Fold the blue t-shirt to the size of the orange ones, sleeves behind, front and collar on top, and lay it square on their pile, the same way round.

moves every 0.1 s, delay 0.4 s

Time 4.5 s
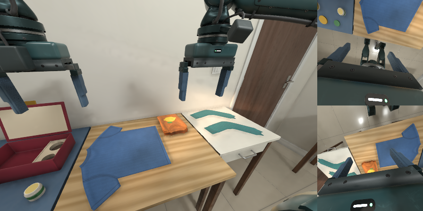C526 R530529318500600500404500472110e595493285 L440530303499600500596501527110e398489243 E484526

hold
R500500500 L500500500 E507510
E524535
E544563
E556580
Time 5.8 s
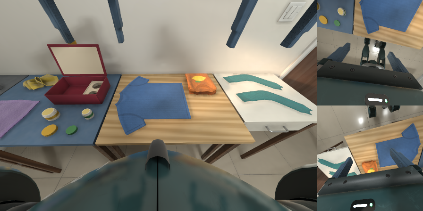C548 R553521310500600500400500499110e607484261 L462522320499600500600501500110e406480273 E500549

R500501500500501500500 L500502500500499500500
R499504501500502500497 L500504500500498500500
R499508502500503500500 L500507500500497500500
R498511503500505500494 L500510500500495500494
R498514505500508500500 L500514499500492500500
R497518506500509500495e502506508 L499518499500491500491
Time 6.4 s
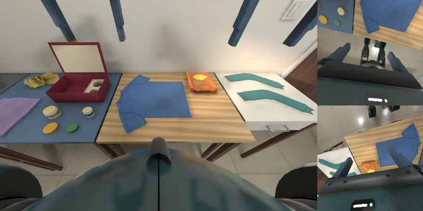C548 R553522310500600500400500501110e608484261 L463523320499600500600501502110e406480273 E500549

R497523507500511500500e504512512 L499522499500489500500
R496526508500513500495e503512513 L500526500500487500495
R496529509500514500500e500507510 L500529500500486500500
R495531510500515500494 L499531499500485500495
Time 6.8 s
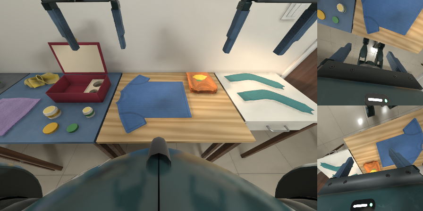C548 R552528312500600500401500511099e608486263 L463529319499600500599501512100e405482273 E500549

R495533510500516500500 L499532499500484500500
R495533510500516500494 L499532499500484500494e494510507
R495533510501517500500 L499533499500484500500
R495532510501516500495e497508514 L499532499500484500495
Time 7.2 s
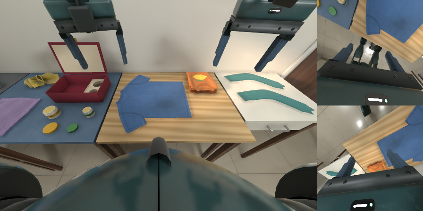C548 R550542317500600499406500535088e608489268 L462543319499600500594501535090e403483274 E500549

R495533509500516500500e500515517 L499532499500484500500
R495533510500516500494e499515518 L500533499500484500495e495514511
R495532511501516500500e496510515 L499532499500484500500
R495533510501516500495e495511515 L499532500500484499494e496515512
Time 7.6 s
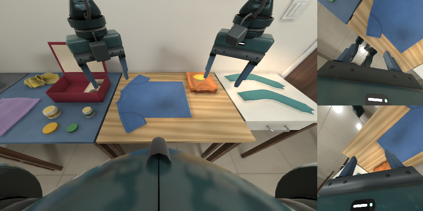C548 R548555320500600500416500554077e607492274 L462555318499600500584501554079e402486277 E500549

R496533509500516500500e496515516 L499532499500484500500e494520514
R496533510500516500494e497519517 L500532499500484500495e495520513
R495533511501517500500e495518517 L499533499501483500500e498516512
R495532510501516500494e492513515 L499533499501483500495e498519512
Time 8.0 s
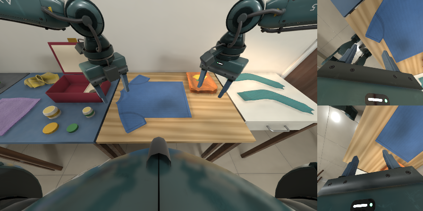C548 R546571325500600500434500575066e605498281 L462572318500600499566501575068e401492282 E500549

R495532510500516500500e492514515 L499532499500484500500e497522512
R495533510500516500495e494521515 L499532499500484500494e497524512
R495533510500516500500 L499533499500484500500e499520511
R496532510501516500495 L500533499500484500496e500520511
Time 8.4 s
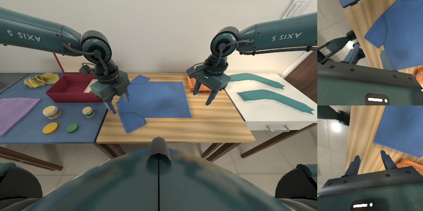C548 R544584329500600500452500588054e602505289 L461584317499600500548500588058e399501288 E500549

R496530509501515500500e493517512 L499530499500485500500e500519509
R496528508500514500497e497524510 L499527499500487499497e499519507
R497524507500512500500 L500523499500489500500e499515506
R497520505501510500500 L500519500501490500500e499516505
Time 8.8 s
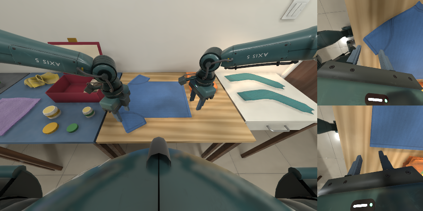C548 R541600334501600500478500598044e599512295 L461600317500600500522501597048e399510293 E500549

R498515504501507500500 L500515500501492500500e500513504
R498512504500506501497 L499512499500494500497
R499509503500504500500 L500508499500496500500
R499505502500502500500 L500505500500497500500
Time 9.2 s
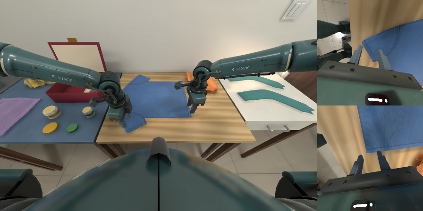C548 R540609336501600500494500600041e596520299 L461609316500600500508500600045e399518296 E500549

hold
hold
L500500500
hold
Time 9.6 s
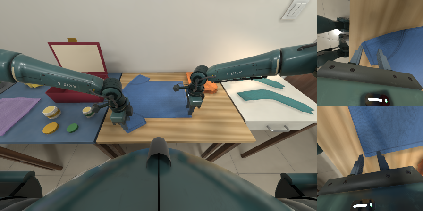C548 R539613338500600500500500600038e595522301 L461613316500600500500500600042e399520297 E500549

hold
R500502500 L500502500
R501505499500500500497 L500505500500500500497
R501508499500500500497 L499508500
R501510499 L499510499e498511501
R501511500 L499511499
R501510500 L499510499500500500497
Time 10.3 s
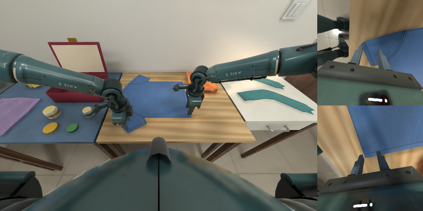C548 R539613338500600500500500600038e595523301 L461613316500600500500500600042e399521297 E500549

R501508500 L500508499
R500506500 L500506500
R500503500
R500501500
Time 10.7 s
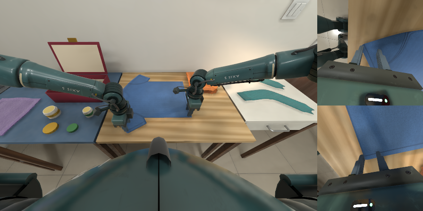C548 R540617338500600500500500600035e594525301 L460618316500600500500500600036e399525298 E500549

R500500500500500500497
hold
hold
hold
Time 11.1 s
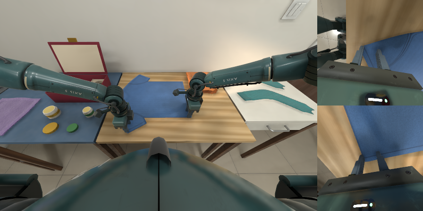C548 R540620338500600500500500600035e594526302 L460620316500600500500500600036e399526298 E500549

hold
R500501500 L500501500
R500502500 L500502500e496507499
R500502500500500500503 L500502500
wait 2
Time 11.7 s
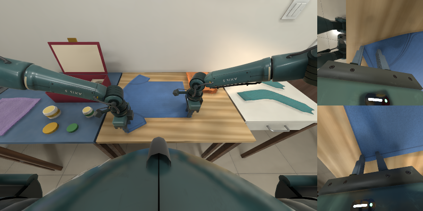C548 R540620338500600500500500600032e594526302 L460620316500600500500500600036e399526298 E500549

R500501500500500500497
hold
hold
hold
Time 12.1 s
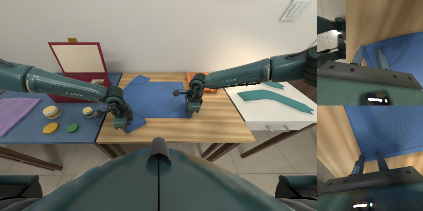C548 R540621338500600500500500600035e594527302 L460621316500600500500500600036e399528298 E500549

R500502499 L500502500
R500503499
L500502500
R500503500500500500503
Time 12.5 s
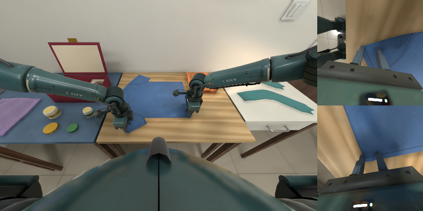C548 R540621338500600500500500600032e594527302 L460621316500600500500500600036e399528298 E500549

hold
hold
R501503499499500500497
hold
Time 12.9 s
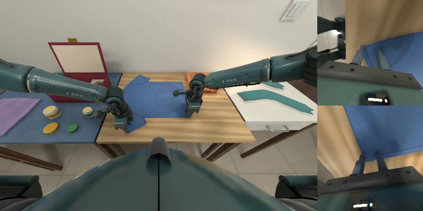C548 R540621338500600501500499600035e594527302 L460621316500600500500500600036e399528298 E500549

R500503500
hold
hold
hold
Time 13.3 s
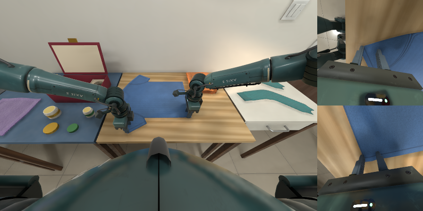C548 R540621338500600500500500600032e594527302 L460621316500600500500500600036e399528298 E500549

R500503499500500500503 L500502500
L500503500
hold
R501503500499500500497 L500503500
hold
R500503500499500500490
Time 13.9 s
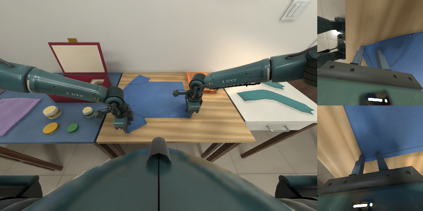C548 R540621338500600501500499600035e594527302 L460621316500600500500500600036e399528298 E500549

hold
R500503499499500500510
hold
hold
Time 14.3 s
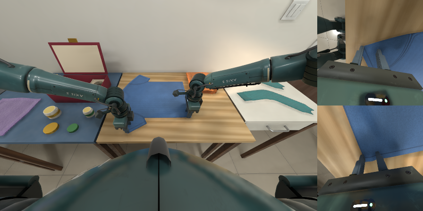C548 R540621338500600500501500600024e594527302 L460621316500600500500500600036e399528298 E500549

hold
R501503502500500500495 L500503501500500500496
R501502503500500500490 L500502502500500500490
R501502502 L500502503
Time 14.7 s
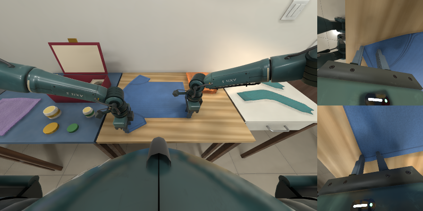C548 R540621338500600500501500600034e594527302 L460621316500600500500500600036e399528298 E500549

R500502502499500500497 L500502503500500500494
R500502503 L500502503
R500502503500500500495 L500502503500500500496
L500502503
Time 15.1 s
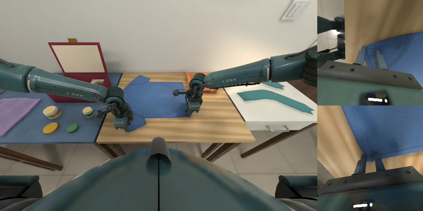C548 R540621338500600500501500600024e594527302 L460621316500600500500500600026e399528298 E500549

R500502502500499500496 L500502503499500500495
R500502503 L499502504
R500502503499500500494 L499502504500500500494
R501502504499500500494 L500502504501500500494
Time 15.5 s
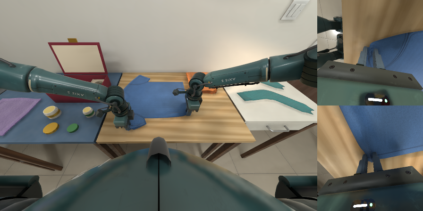C548 R540621339500600500501500600016e593527302 L461621318500600500500500600017e399528298 E500549

R501502504 L500502504500500500500
hold
hold
hold
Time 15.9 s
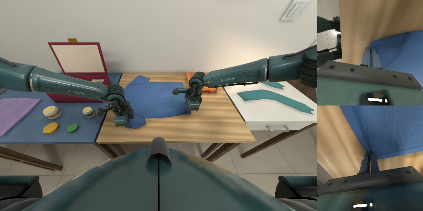C548 R540621341500600500500500600005e593528303 L460621319500600500500500600004e399529299 E500549

hold
R500501500 L500500500
R500499499 L500498499
R500495497 L499494496
R500493494 L499491493
R500495490 L500494490
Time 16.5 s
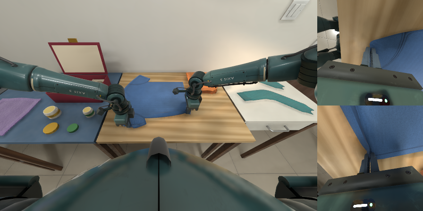C548 R540620341500600500500500600005e593528303 L460621320500600500501500600004e399529299 E500549

R500498487 L500498488
R500499486e507501496 L500499486
R500499485e510506495 L500499484
R500500483e509504495 L500500483
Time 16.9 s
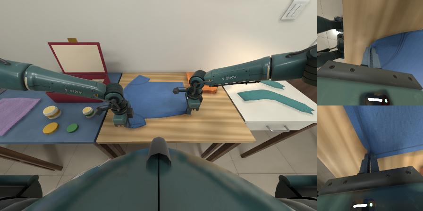C548 R540618338500600500500500600005e594526302 L460618316500600500500500600004e398527297 E500549

R500500482e508499495 L500500483
R499500481 L499500481
R500499480 L499500479
R500500478 L500501477
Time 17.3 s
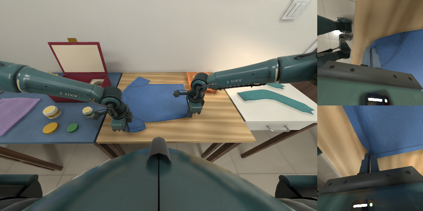C548 R540618332500600500500500600005e598527300 L460618310500600500500500600004e396527296 E500549

R499500477 L500501477
R499500479 L500500479e495508497
R500500482 L500500482e495510497
R500501487 L500501487
